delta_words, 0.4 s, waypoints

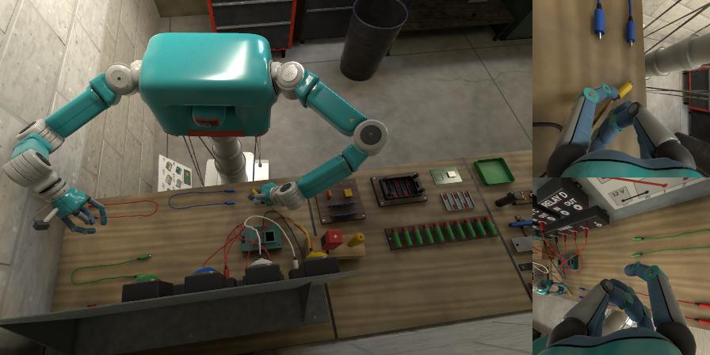R -464 753 197, 41 80 -43, -56 60 58, 0, tips 0 22 80, 15 0 123, 0 -8 98, -15 0 123. L -17 974 380, -49 80 35, -65 -60 46, 0, tips 0 -22 80, 15 0 123, 0 7 98, -15 0 123. Base. Camera 1860, 1 91 42, 100 -1 0

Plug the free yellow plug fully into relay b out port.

R right 0t500501505i500500500m500490490r500500500 L left 6 down 6 away 4 cw 1t500499505i500500500m500509489r499500500 B500500500
